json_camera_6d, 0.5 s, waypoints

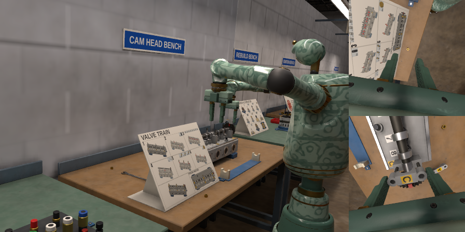R 328 24 1922, -5 99 16, -81 -14 57, 73. L 179 13 1334, -6 98 16, 81 14 -57, 36. Base. Camera 534, 6 -99 -16
{"right": {"position": [0.328, 0.024, 1.922], "rotation": [-0.583, 0.104, -0.806, -0.811, -0.136, 0.569], "gripper": 0.073}, "left": {"position": [0.179, 0.013, 1.334], "rotation": [0.582, -0.100, 0.807, 0.811, 0.144, -0.567], "gripper": 0.036}, "base": [0.000, 0.000, 0.000]}

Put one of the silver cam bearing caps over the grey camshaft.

{"right": {"position": [0.327, 0.028, 1.923], "rotation": [-0.583, 0.104, -0.806, -0.811, -0.136, 0.569], "gripper": 0.063}, "left": {"position": [0.179, 0.013, 1.334], "rotation": [0.582, -0.098, 0.807, 0.811, 0.143, -0.567], "gripper": 0.036}, "base": [0.000, 0.000, 0.000]}
